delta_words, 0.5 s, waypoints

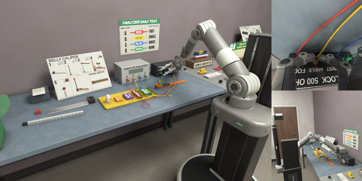R 338 571 1569, -33 86 39, -86 -10 -50, 5, tips 0 -16 157, 30 126 156, 0 13 159, -30 125 156. Base. Camera 604, 0 43 90, 100 1 0

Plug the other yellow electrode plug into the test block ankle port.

R right 1 up 1 tipaway 0 open 62t500463501i500500500m500526500r500499501 B500500501
